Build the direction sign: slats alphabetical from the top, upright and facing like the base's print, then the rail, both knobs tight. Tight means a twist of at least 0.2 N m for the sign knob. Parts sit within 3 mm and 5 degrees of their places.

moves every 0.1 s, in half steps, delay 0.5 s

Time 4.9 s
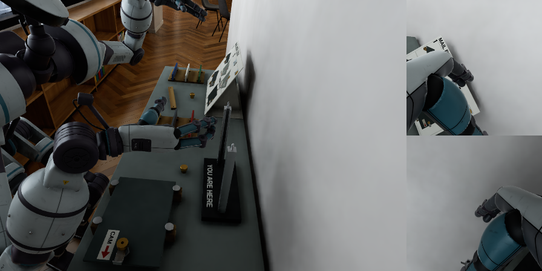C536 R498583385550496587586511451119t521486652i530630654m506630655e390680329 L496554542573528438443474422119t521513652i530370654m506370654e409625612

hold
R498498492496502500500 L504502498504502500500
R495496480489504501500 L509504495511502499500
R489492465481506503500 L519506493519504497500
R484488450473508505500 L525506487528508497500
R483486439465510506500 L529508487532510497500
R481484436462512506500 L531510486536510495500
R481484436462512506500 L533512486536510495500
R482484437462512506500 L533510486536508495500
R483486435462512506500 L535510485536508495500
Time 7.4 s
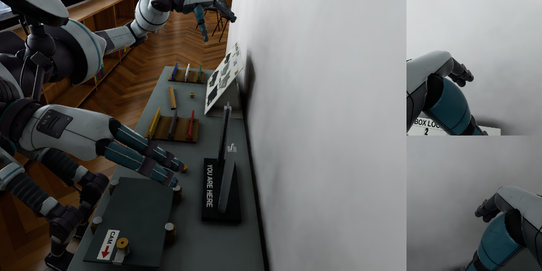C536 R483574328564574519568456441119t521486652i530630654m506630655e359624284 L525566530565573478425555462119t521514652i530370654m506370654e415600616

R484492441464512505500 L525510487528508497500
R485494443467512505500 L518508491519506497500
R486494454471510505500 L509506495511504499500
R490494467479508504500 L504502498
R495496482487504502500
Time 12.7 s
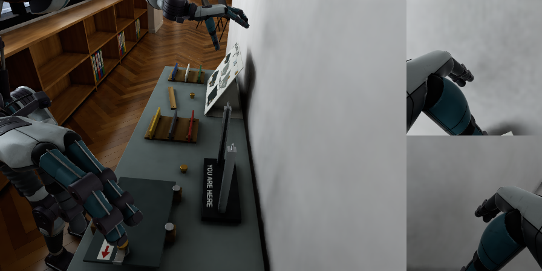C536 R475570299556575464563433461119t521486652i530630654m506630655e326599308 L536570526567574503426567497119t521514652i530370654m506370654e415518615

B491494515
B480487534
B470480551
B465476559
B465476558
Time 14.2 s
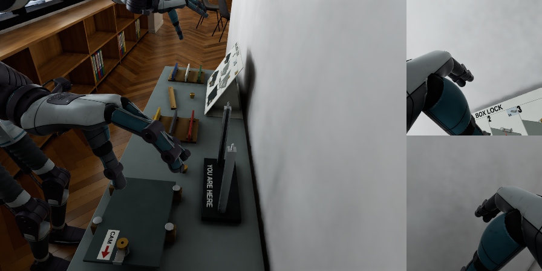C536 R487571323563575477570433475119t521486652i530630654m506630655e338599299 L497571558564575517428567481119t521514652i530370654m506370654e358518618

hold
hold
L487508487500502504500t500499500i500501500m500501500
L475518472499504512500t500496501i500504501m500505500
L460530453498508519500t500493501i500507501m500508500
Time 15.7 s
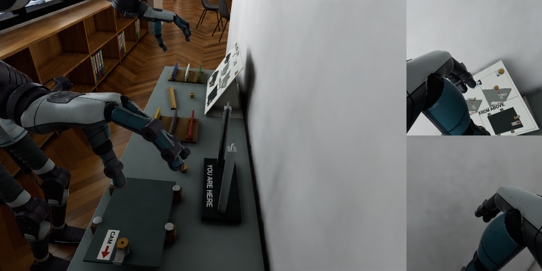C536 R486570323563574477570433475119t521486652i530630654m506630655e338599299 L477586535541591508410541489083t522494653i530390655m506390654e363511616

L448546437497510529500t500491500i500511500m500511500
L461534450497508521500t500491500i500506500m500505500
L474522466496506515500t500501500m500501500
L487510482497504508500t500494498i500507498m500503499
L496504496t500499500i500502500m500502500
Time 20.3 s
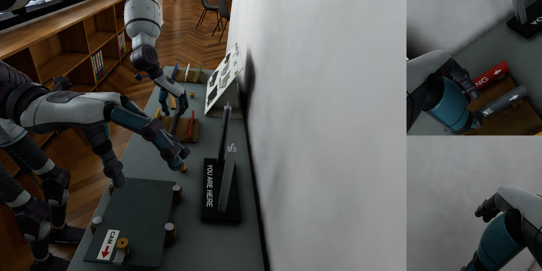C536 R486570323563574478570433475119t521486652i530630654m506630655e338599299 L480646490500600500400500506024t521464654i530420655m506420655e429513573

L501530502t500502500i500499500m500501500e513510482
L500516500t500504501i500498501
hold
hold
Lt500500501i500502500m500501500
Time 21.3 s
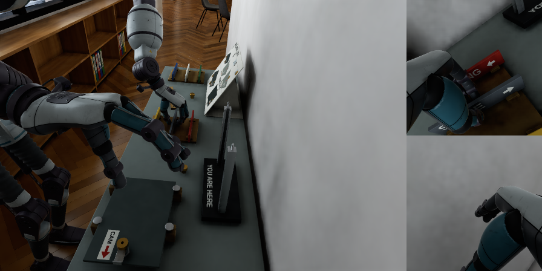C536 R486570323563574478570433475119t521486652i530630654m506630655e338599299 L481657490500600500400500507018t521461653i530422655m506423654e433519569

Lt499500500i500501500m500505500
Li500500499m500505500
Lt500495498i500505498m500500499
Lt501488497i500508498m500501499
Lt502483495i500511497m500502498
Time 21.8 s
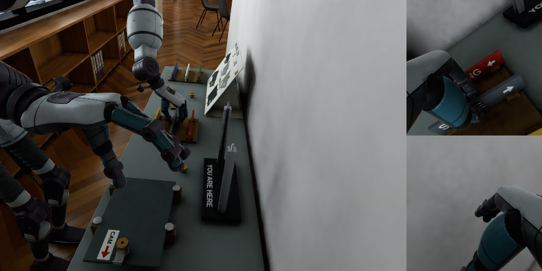C536 R486570323563574478570433475119t521486652i530630654m506630655e338599299 L481657490500600500400500507006t522456654i530430655m506429654e433519569

Lm500504498
Li499512496
hold
hold
L500480500
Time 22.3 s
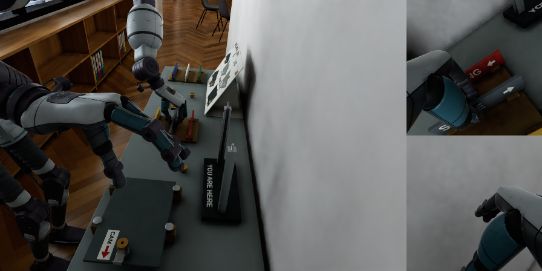C536 R486570323563574478570433475119t521486652i530630654m506630655e338599299 L481657490500600500400500507004t521455653i530432655m506431655e433519569

L498456501
L496424506
L489406514501500497500
L480400535500500491500
L468410556500500487500e422452577
L459420574499500485500
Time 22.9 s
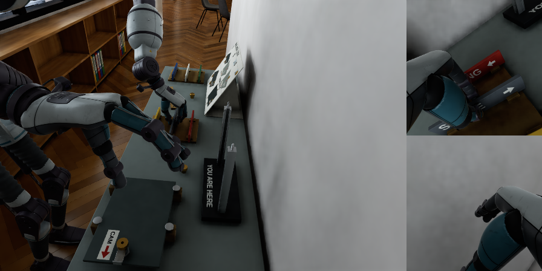C536 R486570323563574478570433475119t521486652i530630654m506630655e338599299 L481656490500600500400500507003t521455653i530432655m505431654e433519569

L457424580498500483500
L455428583500500482500
L455430583500500482500
L457434575500500482500
L461440569499500485500
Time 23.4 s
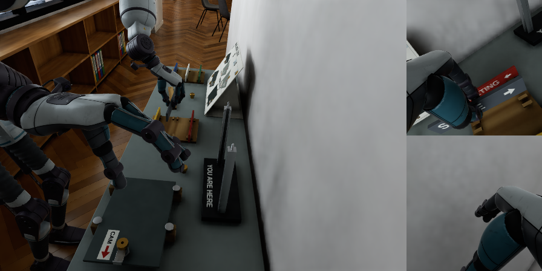C536 R486570323563574478570433475119t521486652i530630654m506630655e338599299 L477632498508600500401508507003t521455653i529432655m505431654e415503586

L469452554500500487500
L480466539500500491500
L490482521500500496500
hold
L500500500
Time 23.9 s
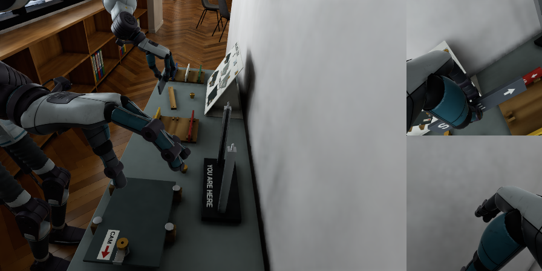C536 R486570323563574478570433475119t521486652i530630654m506630655e338599299 L466613518524597499403524507003t521455653i529432655m505431654e378508611

hold
hold
hold
L499498503500498500500
L501498506
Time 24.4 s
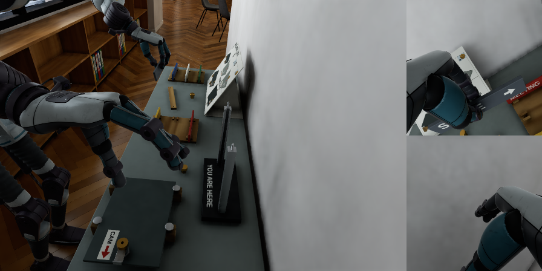C536 R485570323563574478570433475119t521486652i530630654m506630655e338599299 L462607526530595498405530507003t521455653i529432655m505431654e362516616

L502498508501498497500
L502498513501496497500e494506501
L501496515501496497500e490502503
L503494519501496497500
L503494519502494495500
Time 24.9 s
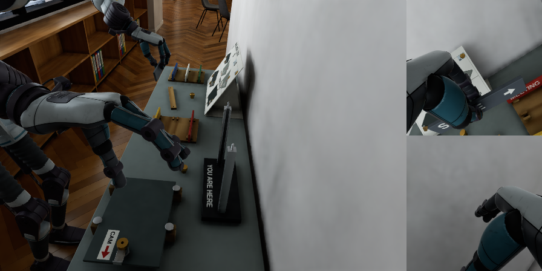C536 R486570323563574478570433475119t521486652i530630654m506630655e338599299 L462607526530596499405530506003t521455653i529432655m505431654e362516617

L502496521502492495500e480518505
L502496521503492496500e480520505
L503494523503494496500e477522507
L503498523503494496500e473528505
L504496521500492496500e473534505
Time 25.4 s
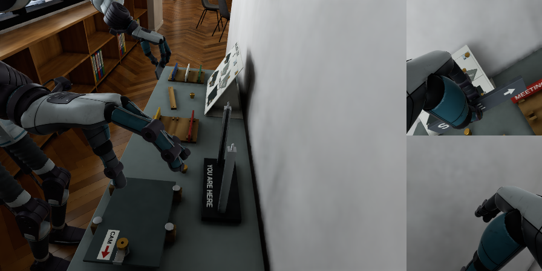C536 R486570323563574478570433475119t521486652i530630654m506630655e338599299 L463606530532595500405532504003t521455653i529432655m505431654e357519618

L503498519500492496500e475536504
L502498517499492494500e477540503
L504498512499492494500e478544500
L504498507499492494500e481548498
L506502504500494496500e485556496
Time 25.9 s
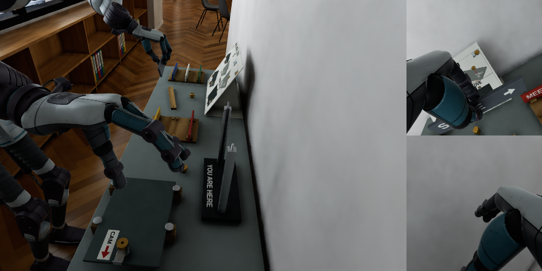C536 R486570323563574478570433475119t521486652i530630654m506630655e338599299 L464605536535593504406535498003t521455653i529432655m505431654e351526619

L508498498499494494500e487558496
L508502494e492560493
L508508489498496496500e497566490
L513500482497496495500e504560489
L514500475497498495500e509560487
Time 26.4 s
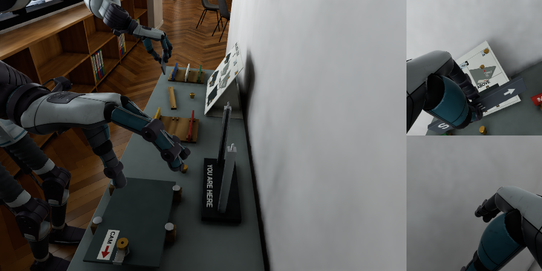C536 R486570323563574478570433475119t521486652i530630654m506630655e339599299 L465605539539592506409539491003t521455653i529432655m505431654e346538619

L516498470497500495500e513564482
L514500466497500495500e518562482
L516494461497500495500e524556481
L518496455497502495500i500512495e529554478
L519490450497504495500e535552476
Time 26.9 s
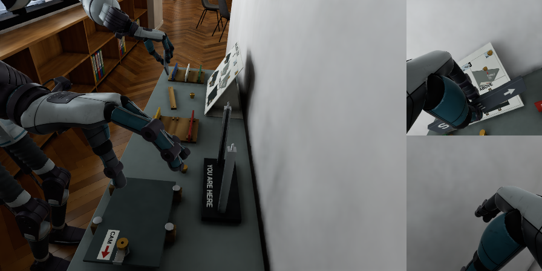C536 R486570323563574477570433475119t521486652i530630654m506630655e338599299 L468605536543590506411543487003t521455653i529432655m505431654e346553617

L519492448498504496500e537550475
L519488445498504496500e541544475
L519484444497506495500e543538474
L516486443499506494500e543536474
L516482443499506494500e545532473
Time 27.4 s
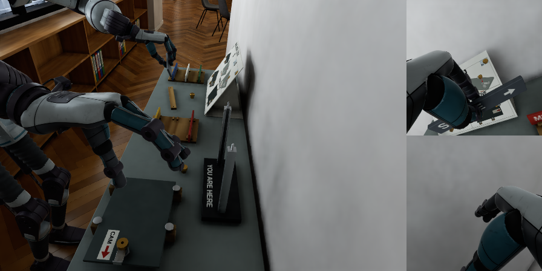C536 R486570323563574477570433475119t521486652i530630654m506630655e338599299 L472604527546589504412546487003t521455653i530433655m505431654e351565613

L517478444500508496500e546526472
L515482445500508496500e545524473
L513480446500508496500e546520475
L511480450500506496500e544516476
L510482453500506496500e541514475
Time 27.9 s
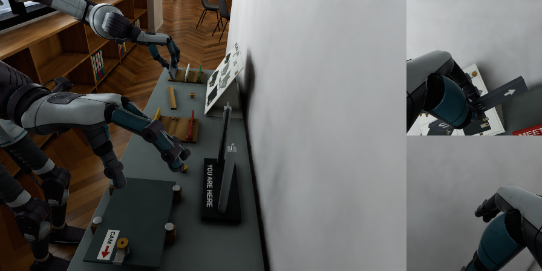C536 R486570323563574477570433475119t521486652i530630654m506630655e338599299 L477600512550586501414550490003t521455653i530433655m505431654e364579604

L510480457502506495500e536510478
L507482461503506496500e534506478
L504484464501506497500e529504483
L504486469501506497500e526504485
L503488476501504497500e523502488
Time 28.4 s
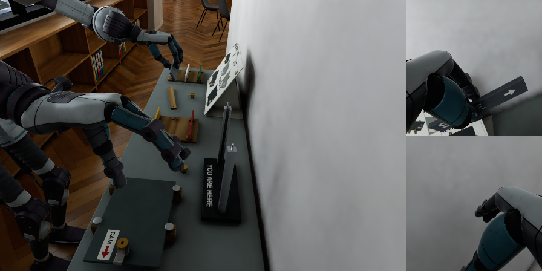C536 R486570323563574477570433475119t521486652i530630654m506630655e339599299 L481595498554584498416553495003t521455653i530433655m505431654e375584598

L504490480t503485495e518500491
L502492486499502498500
L500494491
hold
hold
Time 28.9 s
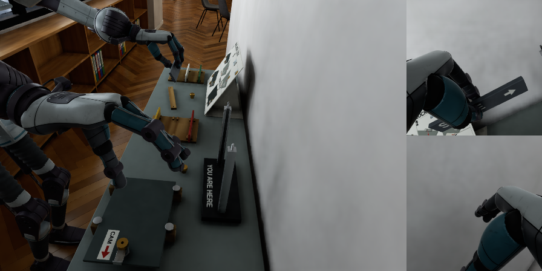C536 R486570323563574477570433475119t521486652i530630654m506630655e338599299 L483591488556583497417556500003t521455653i530433655m505431654e383585593

hold
hold
L510496484502500504500
L520492465501500506500
L536486437501500511500
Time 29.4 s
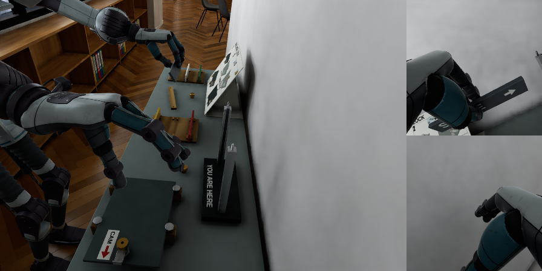C536 R486570323563574478570433475119t521486652i530630654m506630655e338599299 L483590485557582496418557501003t521455653i530433655m505431654e384586592

L545484421500498513500e594526412
L552482409502498517500e607520397
L553482406502498517500e606512390
L552482404500498518500e598504388
L552482404500498518500e589496388
L554482403500498518500e582488387
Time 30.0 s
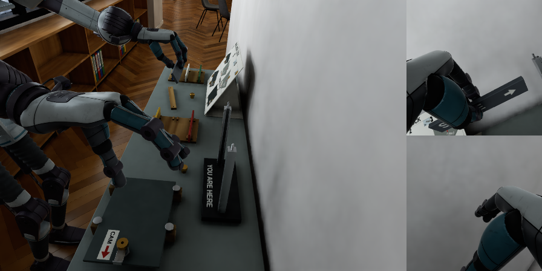C536 R485570323563574477570433475119t521486652i530630654m506630655e338599299 L488588477552585497415552501003t521455653i530433655m505431654e398591580

L553488401500498518500e573486387
L554490403501500515500e565482389
L554488403501500515500e560476392
L553490406499498516500e553472392
L555492405499498516500e548468391
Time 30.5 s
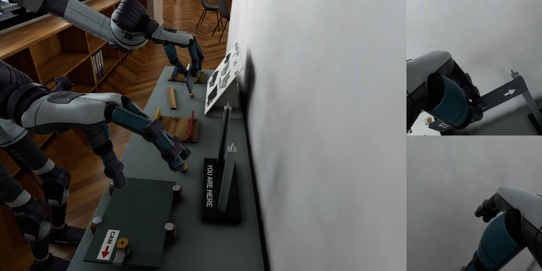C536 R486570323563574477570433475119t521486652i530630654m506630655e338599299 L501584453538593498407538500003t521455653i530433655m505431654e423591551

L555494405499498516500e541464390
L555496405499498516500t504485495i499512495e534462391
L552496409500498513500e528460396
L548498418499498512500e522460406
L538500438498500510500
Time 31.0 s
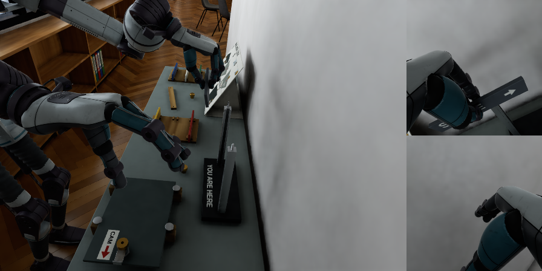C536 R486570323563574477570433475119t521486652i530630654m506630655e339599299 L515582428522597499403522498003t521455653i530433655m505431654e438584522

L527500460498500505500
L513500482
hold
L502500504
hold
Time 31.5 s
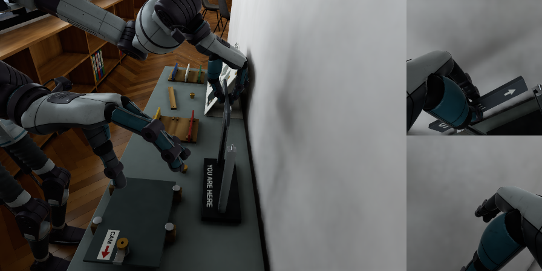C536 R486570323563574477570433475119t521486652i530630654m506630655e338599299 L527581404508600499400508497003t522455653i530433655m505431654e445574496

hold
hold
L500518509501500502500
L501536515502500504500
L499546516502502504500
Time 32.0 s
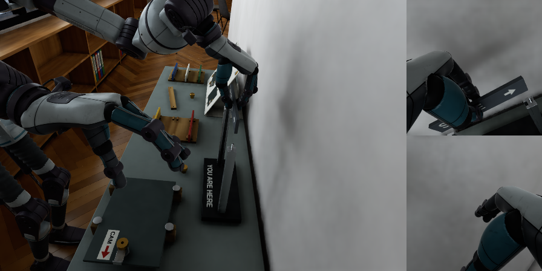C536 R486570323563574477570433475119t521486652i530630654m506630655e338599299 L530581401506600499400506497003t522455653i530433655m505431654e446573493

L500538509
L500524504
hold
hold
hold
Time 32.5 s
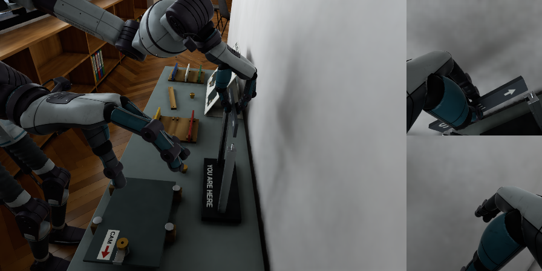C536 R486570323563574478570433475119t521486652i530630654m506630655e338599299 L530587403505600500400505498003t522455653i530433655m505431654e444576495

L499510498
L499520498503500501500
L499522498
L500516500
L498516501
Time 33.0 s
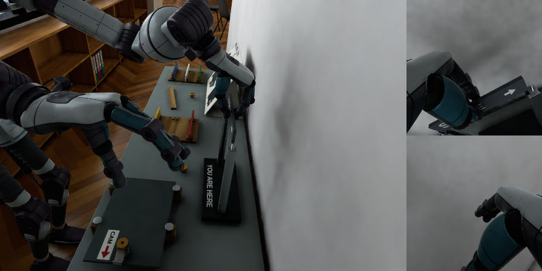C536 R486570323563574478570433475119t521486652i530630654m506630655e338599299 L530590403505600500400505498003t522455653i530433655m505431654e444577496

L498516501
hold
hold
hold
L500518500
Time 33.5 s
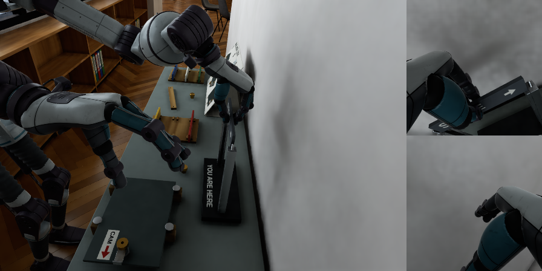C536 R486570323563574478570433475119t521486652i530630654m506630655e338599299 L529595403504600501400504498003t522455653i530433655m505431654e443579496

L500538500e495514507
L500566500e488526508
L500578500e484534508
L500590500e479538506
L498594501e476538505
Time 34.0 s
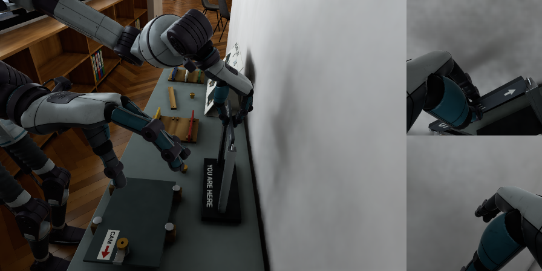C536 R486570323563574478570433475119t521486652i530630654m506630655e338599299 L529597403504600501400504498003t522455653i530433655m505431654e442580496

L500594500e475536504
L500596500e476538501
R500502500 L500598500e478538500
L500594500e477534498
L500592500e478530496
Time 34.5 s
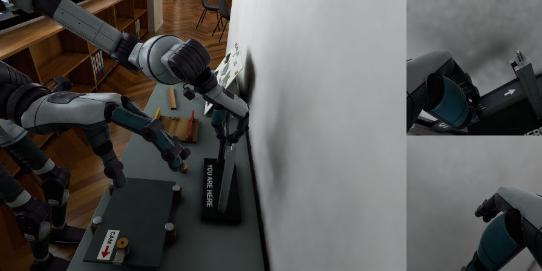C536 R486570323563574478570433475119t521486652i530630654m506630655e338599299 L529618403504600501400504498003t522455653i530433655m505431654e438588497

L500586500e479526495
L498570501e484520495
L500548500
L500528500
L498520501
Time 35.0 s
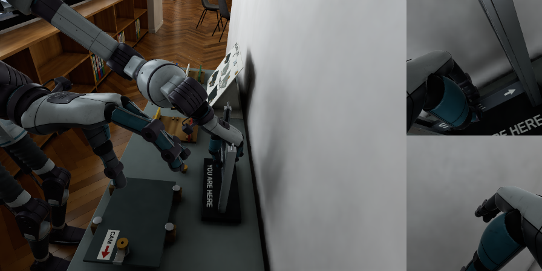C536 R486570323563574478570433475119t521486652i530630654m506630655e338599299 L529642403504600501400504498003t522455653i530433655m505431654e432597496

L498510501
hold
L500502500
hold
R499500498 Lt503489497i499509497m501503499
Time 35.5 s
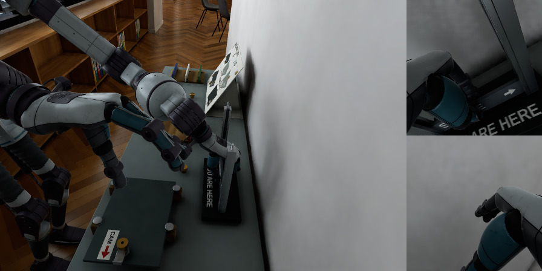C536 R486570323563574478570433475119t521486652i530630654m506630655e338599299 L529654403504600501400504498003t522455653i530433655m505431654e429600495

R487500488500502500500 Lt501496499i500503499m500501500
R474500475500504500500 Lt500501500i500499500m500499500
R463500467500506500500
R459500463500508500500 L500498500t500501500i500499500m500499500
R457500463500508500500 L500480500i500499500m500499500
R459500463500508500500 L498458501t500503500i500497500m500497500
R459500463500508500500 L489430501t500506500i500492500m500493500
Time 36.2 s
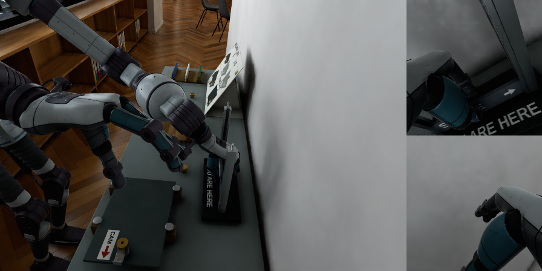C536 R484570322563574477570433475119t521486652i530630654m506630655e335599299 L529655403504600501400504498004t521456653i530432655m506431655e429600495

R457500463498508501500 L473414500t500507500i500490500m500491500e513484522
R457502463498508501500 L451408500e508488529
R459500463500508500500 L434412502t500502500m500497500e503496532
R459500463501508502500 L423416503e500500527
R459502463501508502500 L422418506e501498524
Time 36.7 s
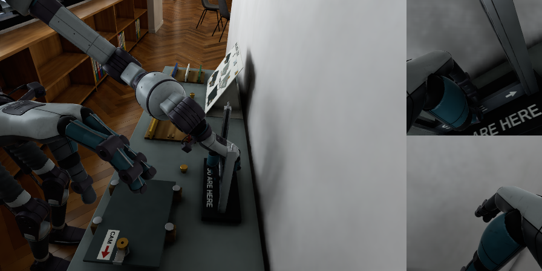C536 R474570312562574474568433470119t521486652i530630654m506630655e323599299 L529649403504600501400504498010t521459653i530429655m506427654e430599496

R459500463498508501500 L427420519e500496531
R459502463498508501500 L431426537e498496541
R457502463500508500500 L447446569502502504500e495500565
R460500464500508500500 L466466593502504504500e489502584
R464500469500508500500 L487486612500504504500e480504598
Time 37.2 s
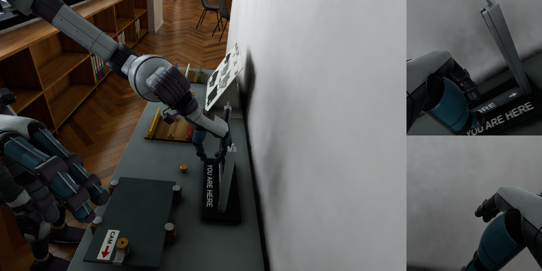C536 R463570303560574470566433466119t521486652i530630654m506630655e312601302 L514627404505600500400505498025t521465653i530420655m506420654e431598504

R471498474498508501500 L497494614500504504500e474500600
R483500484 L502500615502504504500e471496602
L501502614501504502500e466494602
L502502615501504502500e462492602
L500502614499506503500e458490599
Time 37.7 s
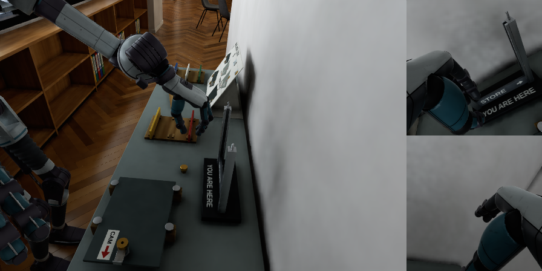C536 R452570293558574466564433462119t521486652i530630654m506630655e302602306 L501612419505600500400505500025t521465653i530420655m506420654e428599522

L500502614e455486597
L500502614501504502500e454482595
L501498614503504501500
L501502614504504500500
R500500500 L500500612507504496500
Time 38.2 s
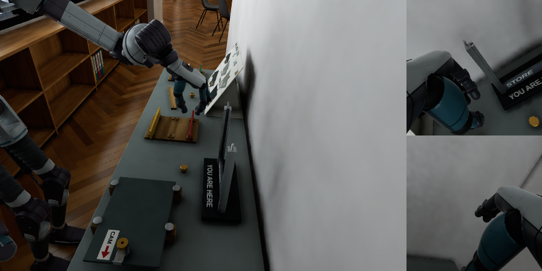C536 R449570290557574464563433461119t521486652i530630654m506630655e300603307 L501612449504600500400504504025t521465653i530420655m506420654e419597548

L500502610512506492500
L500502610521504487500e449462577
L497502609527504486500
L498502606529504487500
L499504608532504488500
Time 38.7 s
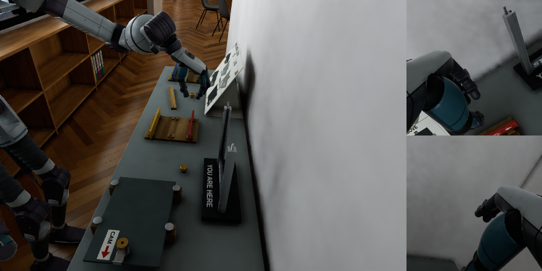C536 R449570290557574464563433461119t521486652i530630654m506630655e300603307 L501612475504600502400504508025t521465653i530420655m506420654e409593567

L500502607533504490500
L499504608535502494500e464458548
L500504607536502495500e468458543
L500504607537502497500e470460538
L500504607532500502500e470462533
